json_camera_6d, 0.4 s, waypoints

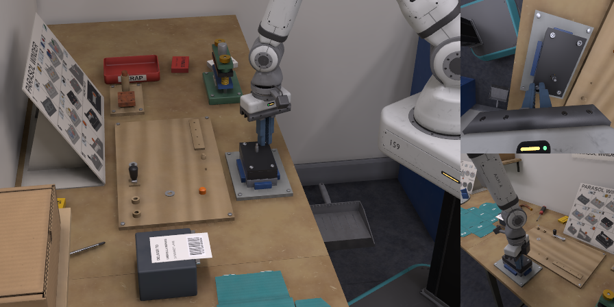R 82 -34 1824, 1 84 54, -89 25 -38, 8. Base. Camera 1020, 0 -84 -54
{"arm": {"position": [0.082, -0.034, 1.824], "rotation": [0.461, 0.477, -0.748, -0.887, 0.255, -0.385], "gripper": 0.008}, "base": [0.000, 0.000, 0.000]}

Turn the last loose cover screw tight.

{"arm": {"position": [0.082, -0.034, 1.825], "rotation": [-0.400, 0.497, -0.770, -0.917, -0.214, 0.337], "gripper": 0.005}, "base": [0.000, 0.000, 0.000]}
